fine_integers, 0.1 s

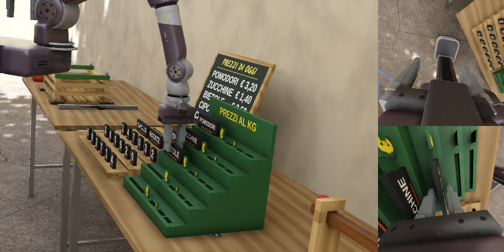R 87 -592 143, 1 -1 -100, -70 71 -1, 28. L 317 146 454, 0 0 -100, 0 -100 0, 94. Base. Camera -1290 -1150 545, 91 34 -22, 37 -92 9
8733,-59204,14269,-11863,29051,-148,2776,31695,14570,45447,-31405,0,14,9400,0,0,0

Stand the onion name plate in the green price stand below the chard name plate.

8748,-59209,15363,-11865,29050,-147,2776,31707,14582,45442,-31415,0,13,9400,4,0,1
